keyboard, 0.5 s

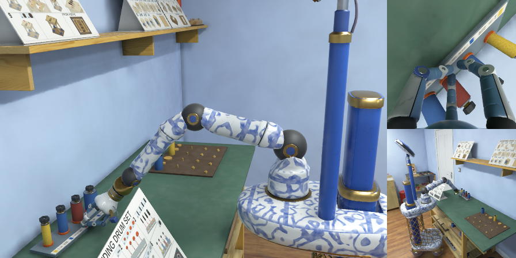R -419 734 1285, -70 71 -5, -71 -71 -4, 13, tips 0 -4 140, 17 10 146, -17 10 146. Base. Camera 772, -1 28 96, 100 3 0

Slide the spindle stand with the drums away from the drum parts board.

> d16 r38 w1 z12 thumb 0 -18 7
